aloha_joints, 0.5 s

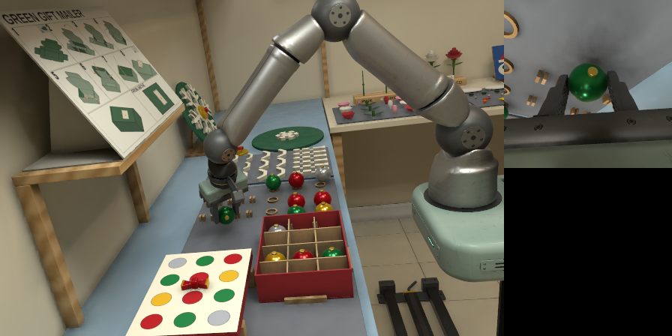R joints -2 37 6 99 -38 44 91, 608 -18 60, 15 -35 -92, 83 55 -7, 47. Torso joints 470. Base. Camera 384 972 551, 13 -93 -35, -99 -8 -14
[-0.035, 0.653, 0.106, 1.725, -0.668, 0.763, 1.584, 0.43, 0.470, 0.000, 0.000, 0.000]

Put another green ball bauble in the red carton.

[0.245, 0.659, 0.335, 1.701, -0.380, 0.897, 1.126, 0.40, 0.470, 0.000, 0.000, 0.000]
